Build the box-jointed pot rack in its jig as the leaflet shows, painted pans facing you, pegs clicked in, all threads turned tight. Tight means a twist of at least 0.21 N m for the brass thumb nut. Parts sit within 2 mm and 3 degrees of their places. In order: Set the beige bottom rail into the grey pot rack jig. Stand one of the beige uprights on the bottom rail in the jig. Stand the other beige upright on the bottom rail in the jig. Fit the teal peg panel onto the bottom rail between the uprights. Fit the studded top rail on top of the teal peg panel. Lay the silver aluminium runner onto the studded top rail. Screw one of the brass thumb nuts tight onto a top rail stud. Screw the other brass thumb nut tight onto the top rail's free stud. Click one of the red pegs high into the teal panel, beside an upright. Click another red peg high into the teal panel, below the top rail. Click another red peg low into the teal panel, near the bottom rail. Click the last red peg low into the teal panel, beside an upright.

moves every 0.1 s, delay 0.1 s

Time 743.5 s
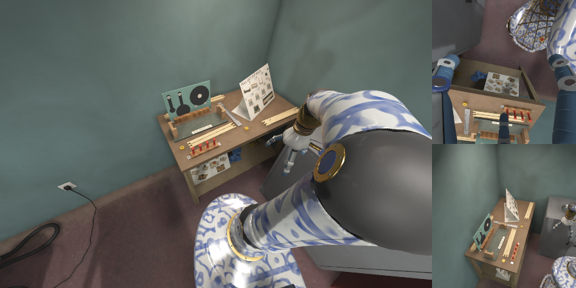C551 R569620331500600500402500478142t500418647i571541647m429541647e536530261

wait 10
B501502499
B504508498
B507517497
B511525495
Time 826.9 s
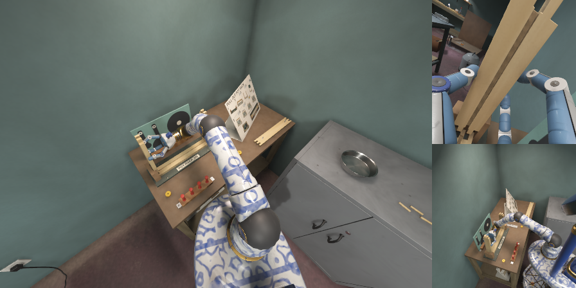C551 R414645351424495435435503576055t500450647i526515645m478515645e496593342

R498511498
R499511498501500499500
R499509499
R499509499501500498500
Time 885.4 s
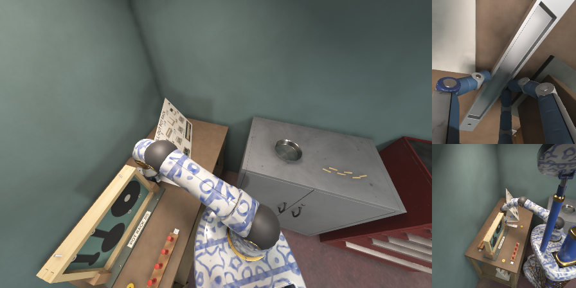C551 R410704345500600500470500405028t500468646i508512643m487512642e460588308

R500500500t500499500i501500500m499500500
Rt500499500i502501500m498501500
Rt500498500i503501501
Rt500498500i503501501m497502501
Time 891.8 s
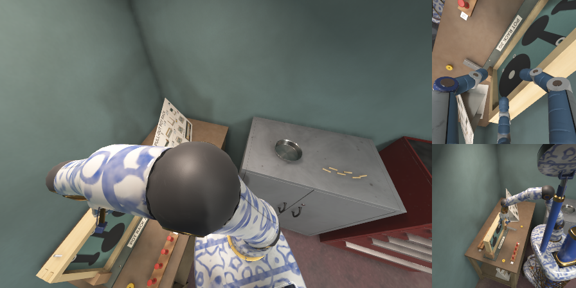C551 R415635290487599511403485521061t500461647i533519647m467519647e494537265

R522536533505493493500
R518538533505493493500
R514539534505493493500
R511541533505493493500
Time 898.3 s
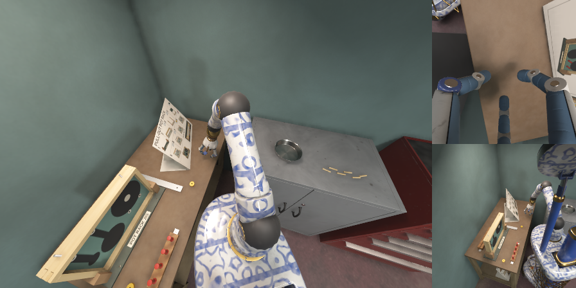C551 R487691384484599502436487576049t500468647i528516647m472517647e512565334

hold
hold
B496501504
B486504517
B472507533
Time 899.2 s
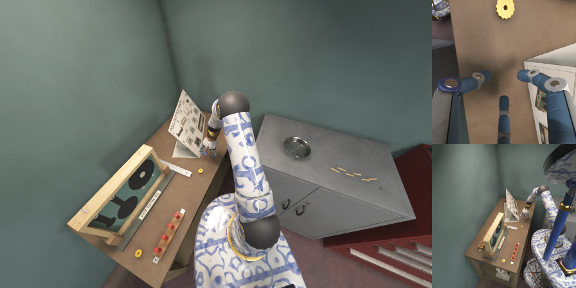C551 R487691384484599502436488575049t500468647i528516647m472517647e512565333

B462508545
B474506531
B489503514
B496504507
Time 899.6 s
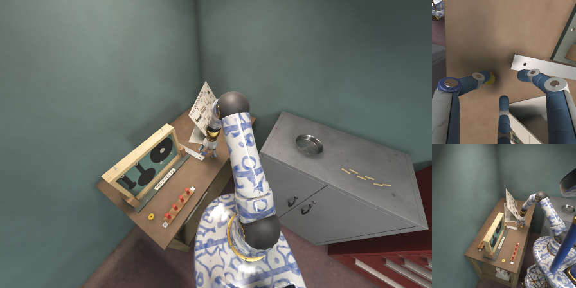C551 R487691384484599503436487575049t500468647i528516647m472517647e512565334

B493509513
B486517524
B481523533
B477527540
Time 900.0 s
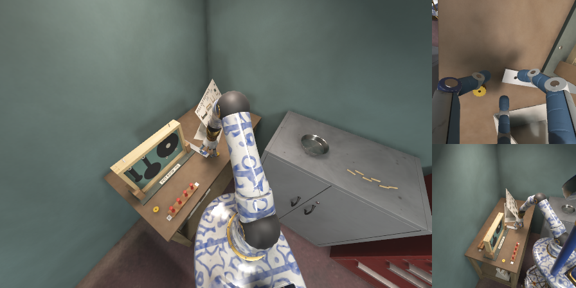C551 R487691384483599502436488575049t500468647i528516647m472517647e511565333

B475529544
B474530545
B475529543
B478525538
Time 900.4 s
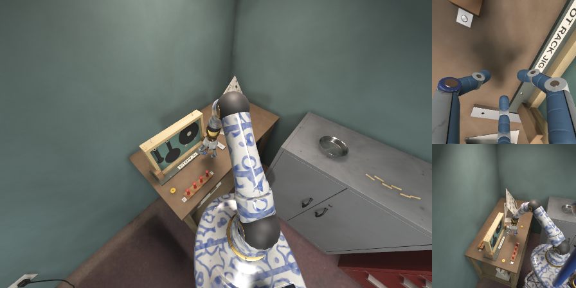C551 R487691384484599502436488575049t500468647i528516647m472517647e512565334

B483520531
B488515521
B494508511
hold
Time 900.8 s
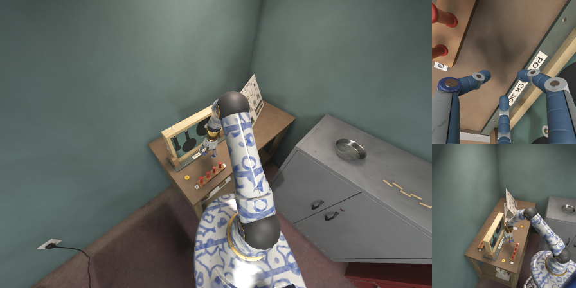C551 R487691384484599502436488575049t500468647i528516647m472517647e511565333

hold
hold
hold
R514500509501507504500
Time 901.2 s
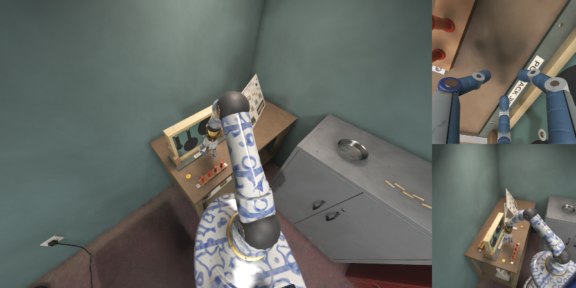C551 R487691384484599502436488575049t500468647i528516647m472517647e512565333

R529501520502515508500
R538501527503521511500
R541500529503523513500
R544501530503524514500
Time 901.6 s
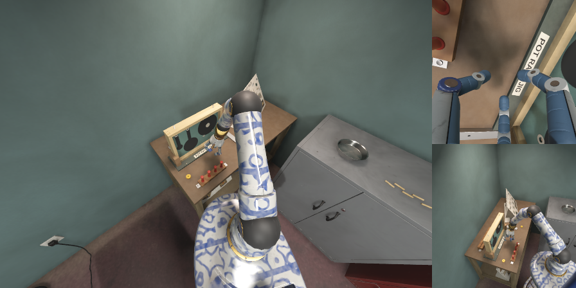C551 R495691390477597507449482584049t500468647i528516647m472517647e524566336

R545501531504524514500
R544501530504524514500
R543501531504525514500
R543501531504525514500
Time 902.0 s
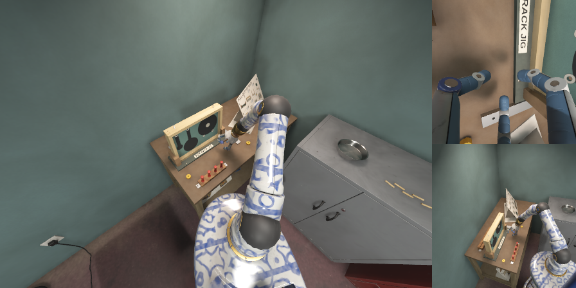C551 R516692405462589525493470595049t500468647i528516647m472517647e548572338

R542501530504524513500
R536501526503520511500
R528501520503516509500
R516500511502509505500
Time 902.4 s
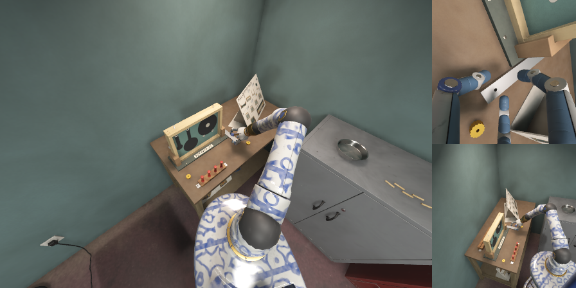C551 R534692418458580543532468589049t500468647i528516647m472517647e565581336

hold
R499500501501501500500
R499500500
hold
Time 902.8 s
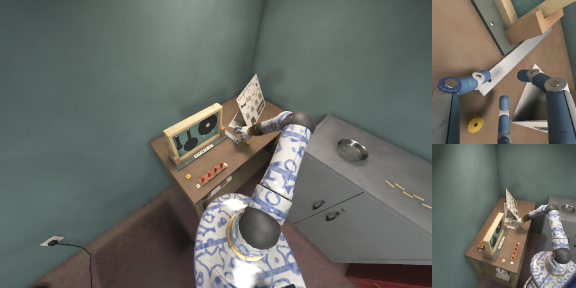C551 R538692422458577548541468586049t500468647i528516647m472517647e569584335

R500501500
R499510500
R499518500
R499518500
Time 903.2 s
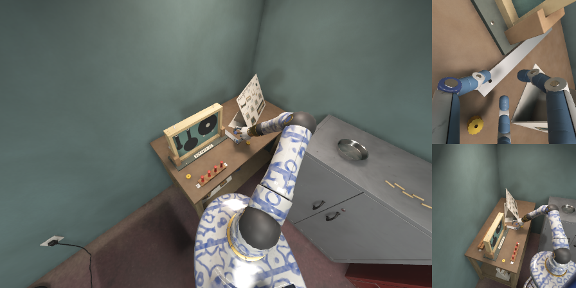C551 R538694421458577549541468586049t500468647i528516647m472517647e570585336

R499515499
R500513500
R500513500
R500508500
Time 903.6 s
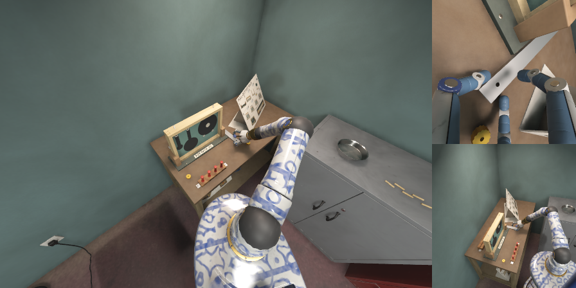C551 R537701421458577548541468586049t500468647i528516647m472517647e571591337

hold
Rt500505500i495497500m505497500
Rt500511500i490494500m510494500
Rt500508500i492496500m508495500
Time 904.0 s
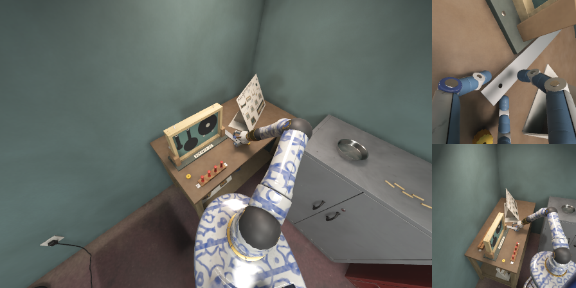C551 R537703421458577548541468586046t500470646i527516647m473516647e572593337

R500500500t500502499i496498498m504497498
Rt500505497i494497496m509493495
Rt500503498i497499498m506494496
Rt500502498i500500499m505495497
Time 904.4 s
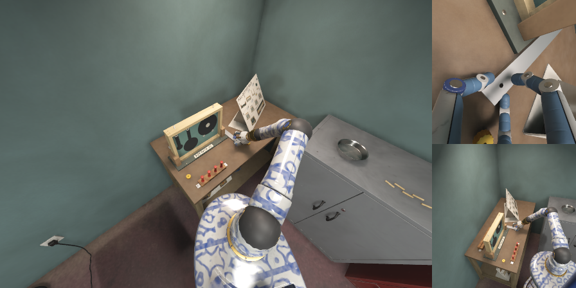C551 R537703421458577548541468586034t500474646i519511645m477515647e572593337

Rt500504498i500500499m505494497
Rt500505498i498499499m507493497
Rt500502499i502501500m503496498
Ri502501501
R501497496500502500500
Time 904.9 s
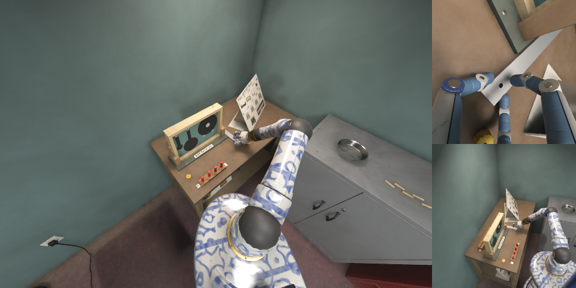C551 R537704421458577549541468586033t500474646i517510643m476514646e572593337

R503493489500504500500t500505499i499499500m506495498
R506493480500507500500t500506499i497498500m507495498
R511497471500509500500t500507498i496498499m508494497
R514499467500507500500t500505498i498499499m506493497
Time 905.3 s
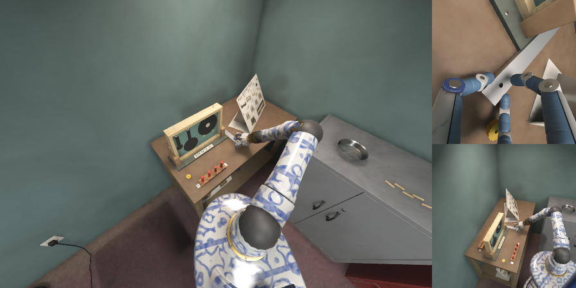C551 R540702415463577552548468582033t500474646i517510644m477515646e578591333

R516499466500505501500t500506498i498499499m507492497
R517499467t500507498i498499499m509491496
R517499467500501500500t500508497i497498498m510491495
R517500468500501500500t500510496i496497498m511490494
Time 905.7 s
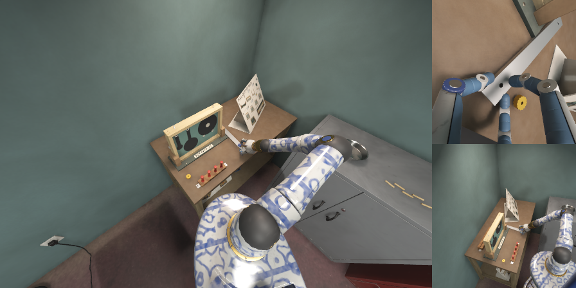C551 R546701402466577554553468578031t500474646i515509643m477515646e594593318

R518500468i497498499m511490495
R518500467500501500500
R518500467m510489495
R515502473
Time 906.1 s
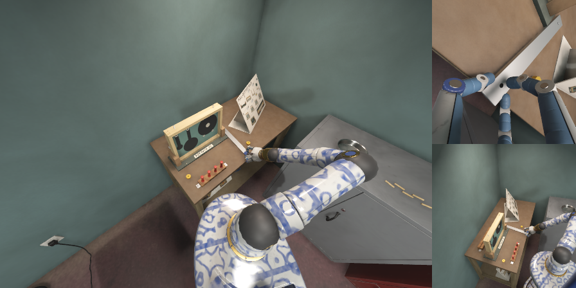C551 R555701386467577555555468577027t500475646i511506641m478515646e604595303

R510506483499500501500
R505506491
R502503496
hold
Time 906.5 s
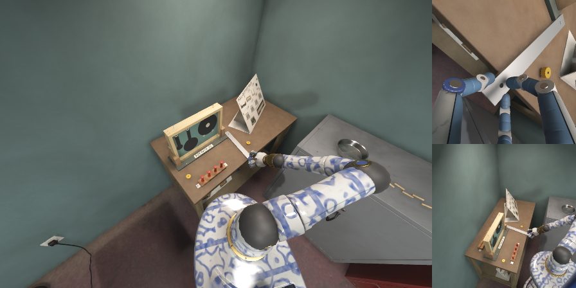C551 R559703379467577555555469577027t500475646i511506641m478515646e607595295

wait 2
Rt500504499m505494498
Rt500501500m501500500
Rt500499500i501501500m499500500
Rt500499499i502501500m499501499
Rt500498499i503502500m499501499
Rt500497500m498501500
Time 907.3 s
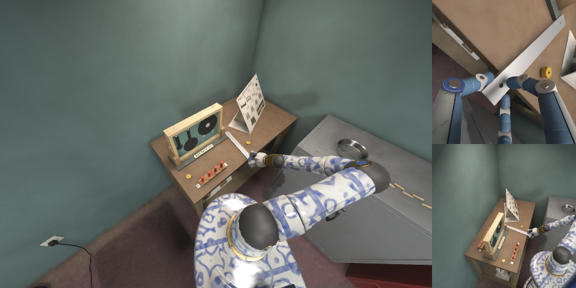C551 R559703379467577555555469577030t500473646i511507641m476516646e607595295

Rt500493501i512507503m493503501
Ri514508504m494502501
Ri513507504m497500500
Rt500498500i508505502m499499500
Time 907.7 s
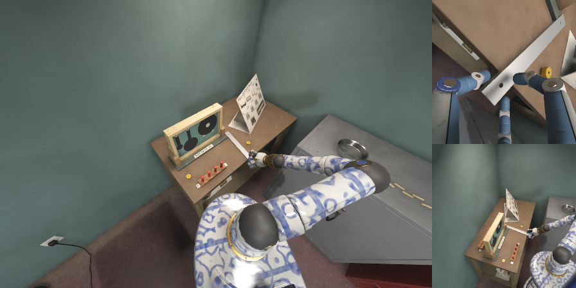C551 R559703379467577555555469577045t500467646i521512644m471518647e607595295

R500501499503500501500
R501502498507500504500i503502501
R502502498510500506500
R502502498512500507500
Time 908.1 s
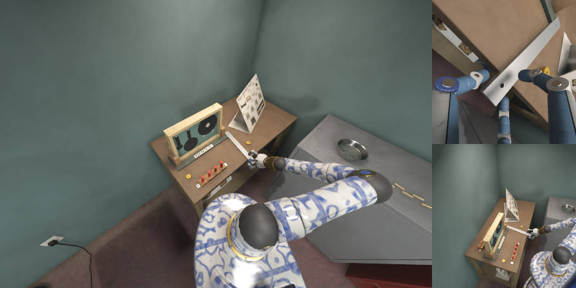C551 R559704379464571560557466575053t500465646i530517646m470518647e610601290

R502503498513500508500
R503503497513500508500
R503503497513500507500
R502504497513499507500
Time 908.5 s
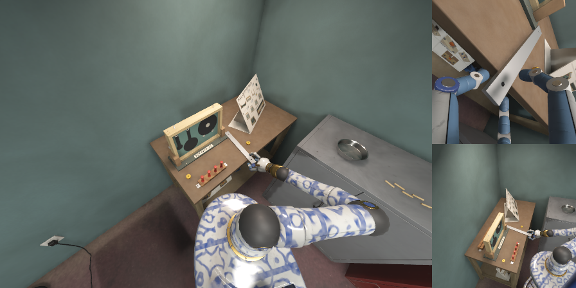C551 R560704378457554572561459568054t500465646i530518647m470518647e614620273

R502505497513499508500
R502505497513500508500e490537478
R501505497513500508500
R501505498513500508500
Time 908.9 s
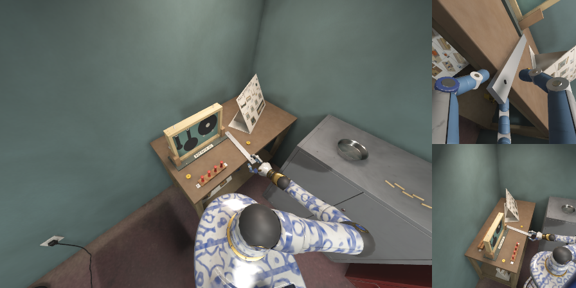C551 R560706377451534580566454560054t500465646i530518647m470518647e610638261

R502506498513500508500
R502507497513500508500
R501506497512500507500e487524499
R501505498510500507500e492516505
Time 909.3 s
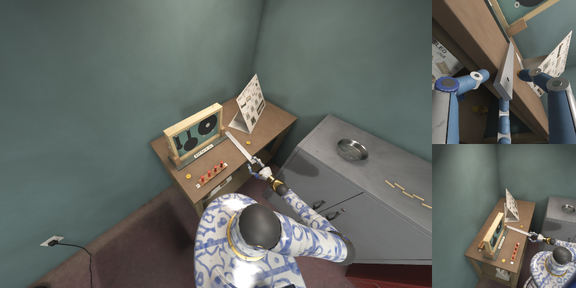C551 R561708376448511585571451550054t500465646i530518647m470518647e604653256

R501504499507500505500e495511506
R500502499
R499500499501500500500
R500500500
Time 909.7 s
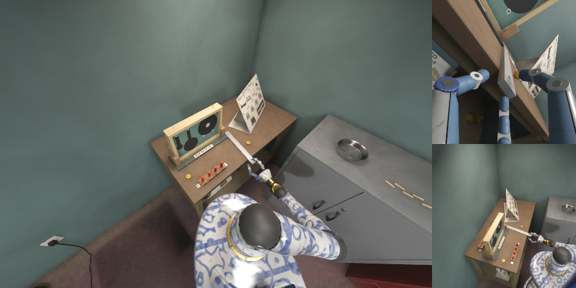C551 R561709375447501585574451546054t500465646i530518647m470518647e602658258

hold
Rt500504500i496497500m504497500
R500501501e501498504
Rt500504500i496497500m504498500e502497505
R500501501t500504500i495498500m504498500
